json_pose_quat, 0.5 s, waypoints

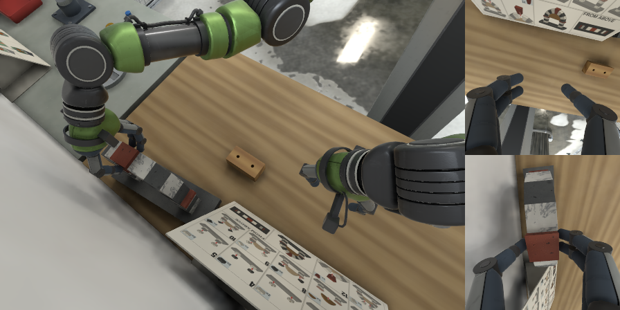R 738 -401 238, -1 0 -100, -98 -18 1, 43, tips 0 -30 145, 12 30 146, -12 30 146. L 530 -32 231, -12 -1 -99, 20 -98 -1, 60, tips 0 39 145, 12 -38 146, -12 -38 147. Base. Camera 722 -28 739, -23 -36 -91, -66 74 -13
{"right": {"position": [0.738, -0.401, 0.238], "rotation": [0.002, 0.769, -0.639, -0.004], "gripper": 0.043, "thumb": [0.000, -0.030, 0.145], "index": [0.012, 0.030, 0.146], "middle": [-0.012, 0.030, 0.146]}, "left": {"position": [0.530, -0.032, 0.231], "rotation": [0.001, -0.993, -0.099, 0.059], "gripper": 0.060, "thumb": [0.000, 0.039, 0.145], "index": [0.012, -0.038, 0.146], "middle": [-0.012, -0.038, 0.147]}, "base": [0.000, 0.000, 0.000]}

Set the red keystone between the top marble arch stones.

{"right": {"position": [0.738, -0.400, 0.238], "gripper": 0.060, "thumb": [0.000, -0.039, 0.146], "index": [0.012, 0.038, 0.146], "middle": [-0.012, 0.038, 0.146]}}
